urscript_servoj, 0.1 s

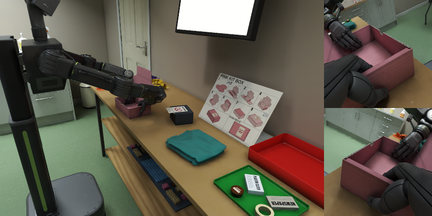R joints 66 23 -88 46 127 -78 -77, 511 -109 784, -38 6 -92, -7 99 9, 9, tips 16 28 104, 17 49 105, 4 50 104, -10 49 102, -23 49 92. L joints 64 28 -86 56 121 -73 -70, 504 114 781, -35 -3 -94, 3 100 -4, 7, tips 15 -30 103, 17 -49 105, 5 -49 105, -10 -48 102, -23 -47 91. Torso joints 703. Base. Camera -7 -1306 1379, 45 80 -40, 87 -49 0
servoj([1.1448, 0.3983, -1.5316, 0.8031, 2.2083, -1.3663, -1.3433]) # right
rq_move(227) # right
set_thumb([0.016, 0.028, 0.104]) # right
set_index([0.017, 0.049, 0.105]) # right
set_middle([0.004, 0.050, 0.104]) # right
set_ring([-0.010, 0.049, 0.102]) # right
set_little([-0.023, 0.049, 0.092]) # right
servoj([1.1231, 0.4805, -1.5000, 0.9736, 2.1121, -1.2749, -1.2240]) # left
rq_move(233) # left
set_thumb([0.015, -0.030, 0.103]) # left
set_index([0.017, -0.049, 0.105]) # left
set_middle([0.005, -0.049, 0.105]) # left
set_ring([-0.010, -0.048, 0.102]) # left
set_little([-0.023, -0.047, 0.091]) # left
set_torso([0.703])
set_base([0.000, 0.000, 0.0000])

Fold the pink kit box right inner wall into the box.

servoj([1.1560, 0.3977, -1.5638, 0.7994, 2.2394, -1.3690, -1.3305]) # right
rq_move(216) # right
set_thumb([0.015, 0.027, 0.103]) # right
set_index([0.017, 0.052, 0.105]) # right
set_middle([0.004, 0.052, 0.104]) # right
set_ring([-0.010, 0.053, 0.102]) # right
set_little([-0.023, 0.052, 0.092]) # right
servoj([1.1258, 0.4978, -1.4988, 1.0031, 2.1110, -1.2663, -1.2047]) # left
rq_move(225) # left
set_thumb([0.015, -0.029, 0.103]) # left
set_index([0.017, -0.051, 0.105]) # left
set_middle([0.005, -0.052, 0.105]) # left
set_ring([-0.010, -0.051, 0.102]) # left
set_little([-0.023, -0.050, 0.091]) # left
set_base([0.000, 0.000, 0.0001])
